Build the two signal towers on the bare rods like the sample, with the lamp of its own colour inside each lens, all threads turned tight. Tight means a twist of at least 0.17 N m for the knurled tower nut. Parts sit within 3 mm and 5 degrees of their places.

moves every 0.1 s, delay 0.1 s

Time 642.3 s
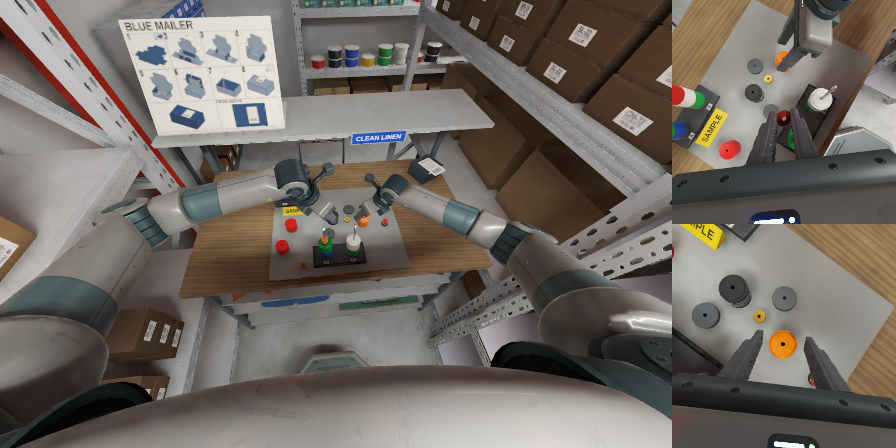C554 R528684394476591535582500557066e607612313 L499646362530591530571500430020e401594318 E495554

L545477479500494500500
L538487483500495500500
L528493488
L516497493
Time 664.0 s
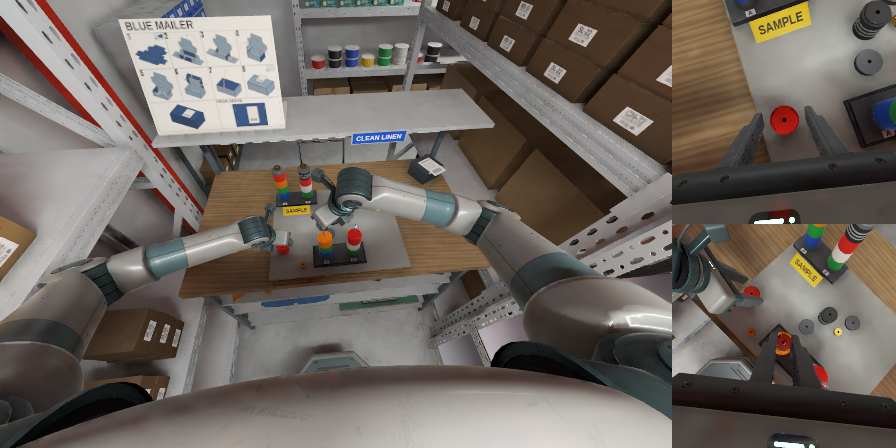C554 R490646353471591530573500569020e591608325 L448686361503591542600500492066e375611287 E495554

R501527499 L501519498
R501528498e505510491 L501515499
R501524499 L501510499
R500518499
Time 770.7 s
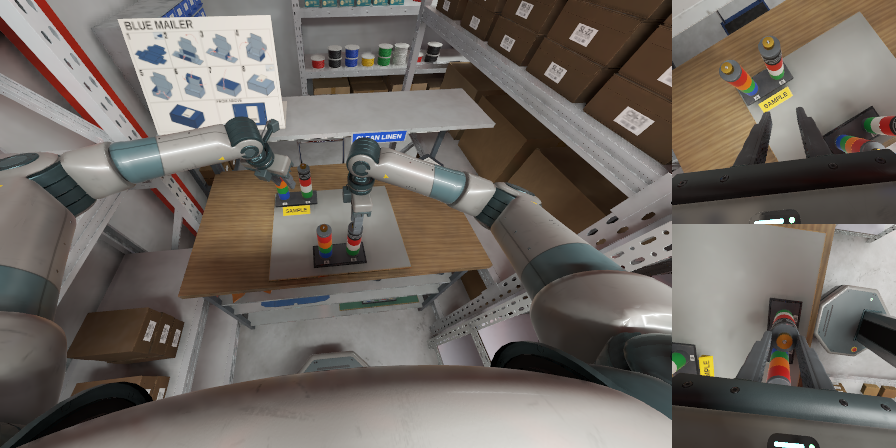C554 R516649355500600500508500400040e596597329 L458634387513591540595500470040e378567314 E495554

R503496499
R508491499
R517480498
R526469495e524481499
R534460493e532467500
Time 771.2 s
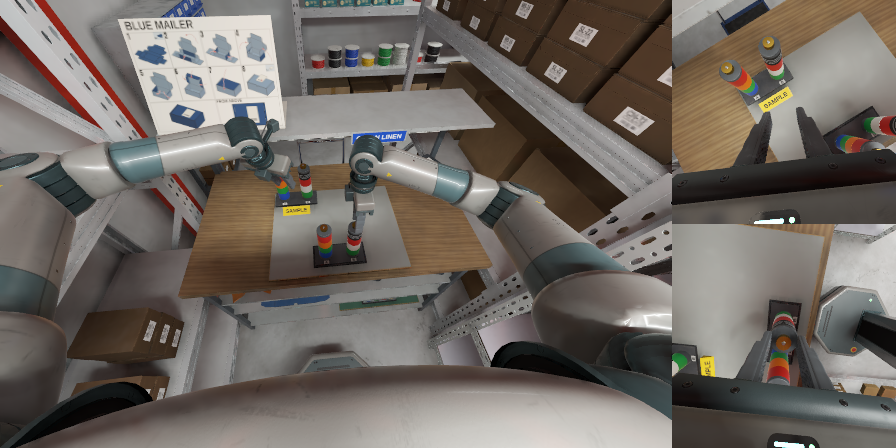C554 R518647355500600500508500400040e598596329 L458634387513591540595500470040e378567313 E495554

R538455492e537458500
R535458491e534459499
R528466492e527462499
R518478494e518471499
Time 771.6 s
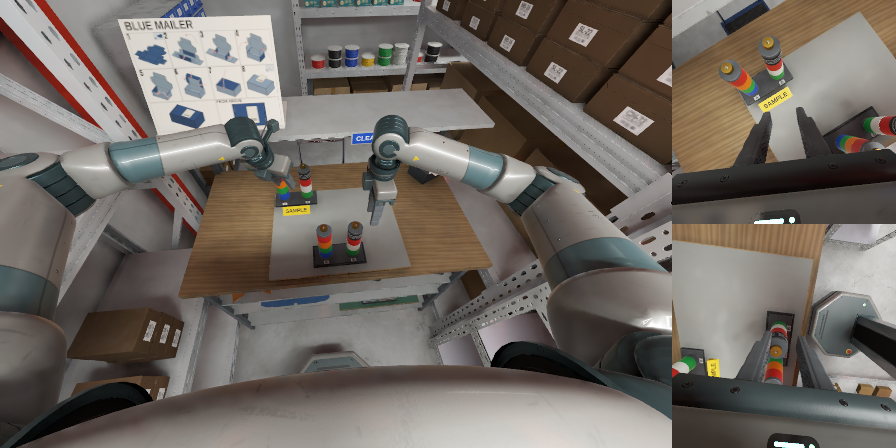C554 R529634353500600501508501400040e609584329 L458634387513591540595500470040e378567314 E495554

R509488497
hold
hold
hold
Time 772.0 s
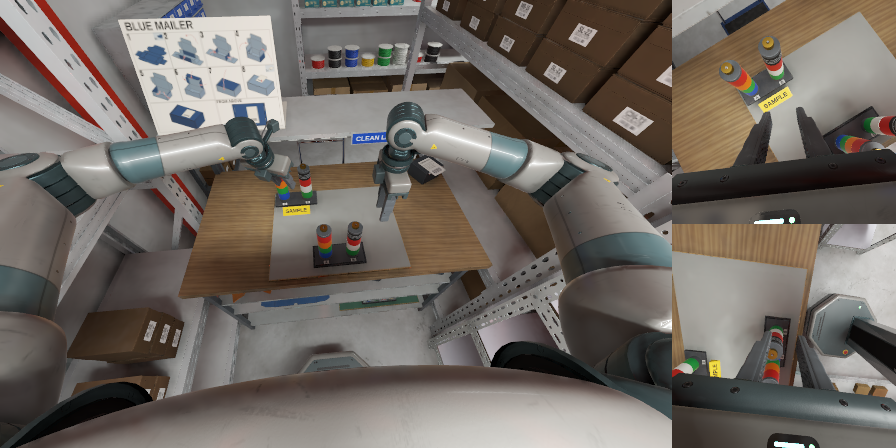C554 R534628352500600500508500400040e614577328 L458634387513591540595500470040e378567314 E495554

hold
hold
hold
hold
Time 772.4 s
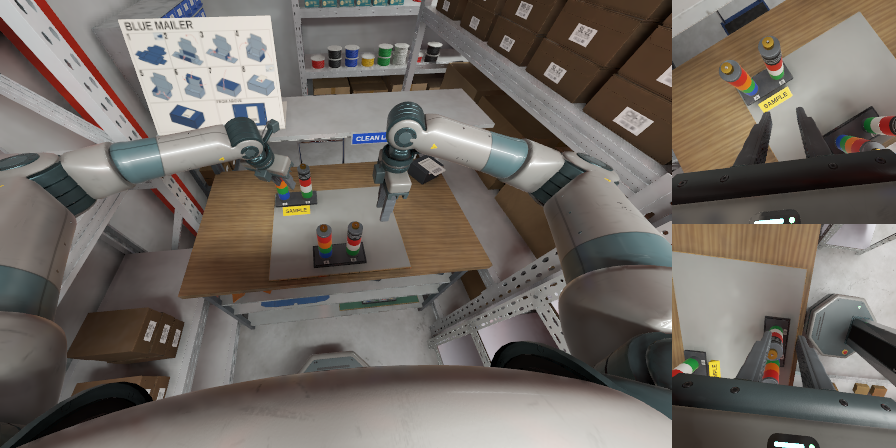C554 R534628352500600500508500400040e614577328 L458634387513591540595500470040e378567314 E495554

hold
hold
hold
hold
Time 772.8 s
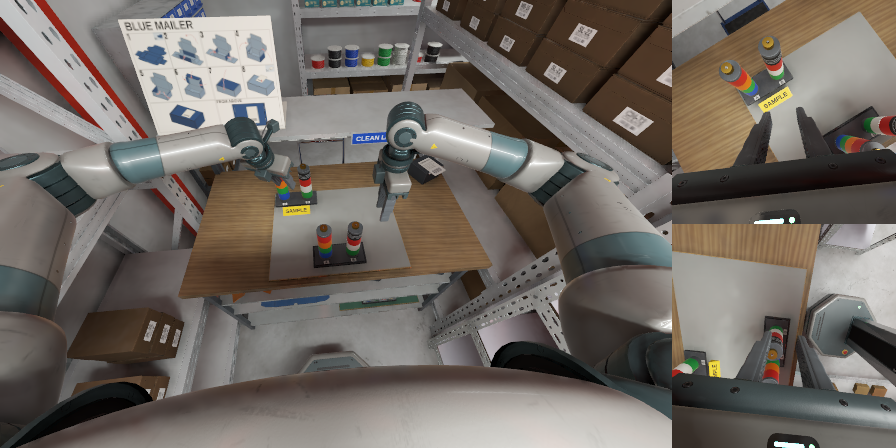C554 R534628352500600500508500400040e614577328 L458634387513591540595500470040e378567314 E495554

done
